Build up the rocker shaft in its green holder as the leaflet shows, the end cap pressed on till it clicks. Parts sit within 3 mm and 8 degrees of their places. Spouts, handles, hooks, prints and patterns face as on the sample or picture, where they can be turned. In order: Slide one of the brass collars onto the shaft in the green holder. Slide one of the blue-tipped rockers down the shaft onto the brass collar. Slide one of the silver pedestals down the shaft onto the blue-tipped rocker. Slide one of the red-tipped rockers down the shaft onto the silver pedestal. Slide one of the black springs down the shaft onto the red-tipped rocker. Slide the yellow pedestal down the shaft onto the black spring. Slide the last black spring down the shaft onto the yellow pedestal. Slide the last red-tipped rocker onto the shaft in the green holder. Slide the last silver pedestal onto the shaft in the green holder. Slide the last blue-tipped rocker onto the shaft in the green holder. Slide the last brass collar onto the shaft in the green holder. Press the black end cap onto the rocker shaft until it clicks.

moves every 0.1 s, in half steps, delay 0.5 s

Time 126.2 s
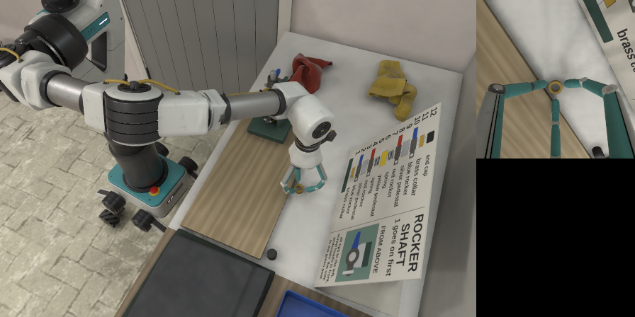C556 R533726378500600500508500400036t500475699i521512700m479512699e448621360

Rt500505500i496498500m503498500
hold
Rt500505500i496498500m503498500
Rt500505500i496498500m503498500
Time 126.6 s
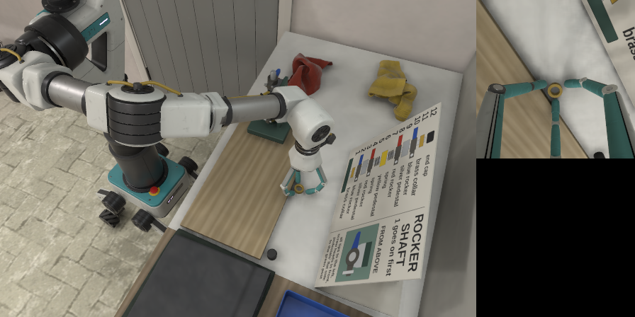C556 R533729378500600500508500400036t500475699i521512699m479512699e448623361

Rt500505500i496498500m503498500
Rt500500501i496498500m503498500
Rt500502499i497498499m502499499
Rt500506497i492495497m507496497
Rt500511496i488493495m512493495
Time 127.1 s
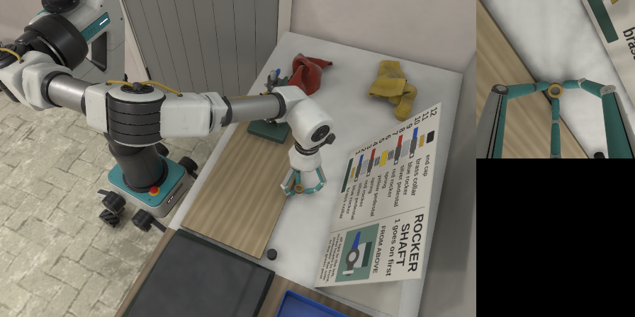C556 R533729378500600500508500400028t500481699i518511699m482510699e448623361

Rt500511496i487492495m514492495
Rt500510497
Ri487493496
hold
hold
